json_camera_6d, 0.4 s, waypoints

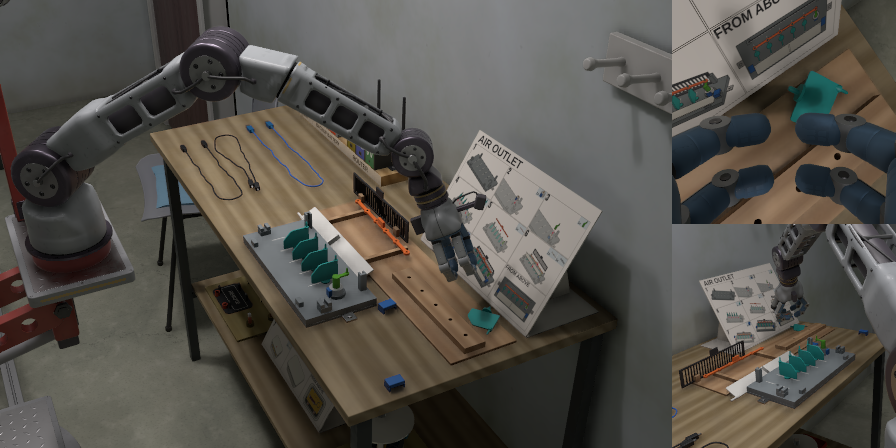R 238 91 1565, 41 87 28, -16 37 -92, 14, tips 19 -15 131, 18 15 131, -18 15 131, -18 -15 131. Base. Camera 980, -1 -85 -52
{"arm": {"position": [0.238, 0.091, 1.565], "rotation": [0.898, -0.331, -0.289, -0.160, 0.367, -0.916], "gripper": 0.014, "thumb": [0.019, -0.015, 0.131], "index": [0.018, 0.015, 0.131], "middle": [-0.018, 0.015, 0.131], "ring": [-0.018, -0.015, 0.131]}, "base": [0.000, 0.000, 0.000]}

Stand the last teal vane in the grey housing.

{"arm": {"position": [0.299, 0.134, 1.543], "rotation": [0.644, -0.226, -0.730, -0.502, 0.596, -0.627], "gripper": 0.014, "thumb": [0.019, -0.015, 0.131], "index": [0.018, 0.015, 0.131], "middle": [-0.018, 0.014, 0.131], "ring": [-0.018, -0.016, 0.131]}, "base": [0.000, 0.000, 0.000]}
